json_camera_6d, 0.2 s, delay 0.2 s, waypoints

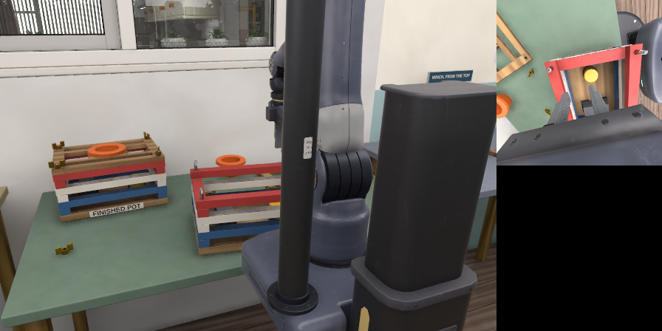R 95 -55 1080, 0 94 34, 31 32 -90, 38. Base. Camera 549, 0 -94 -34
{"arm": {"position": [0.095, -0.055, 1.080], "rotation": [0.952, -0.101, 0.288, 0.305, 0.324, -0.895], "gripper": 0.038}, "base": [0.000, 0.000, 0.000]}

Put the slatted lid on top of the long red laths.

{"arm": {"position": [0.122, -0.070, 1.136], "rotation": [0.938, -0.120, 0.325, 0.346, 0.319, -0.882], "gripper": 0.038}, "base": [0.000, 0.000, 0.000]}
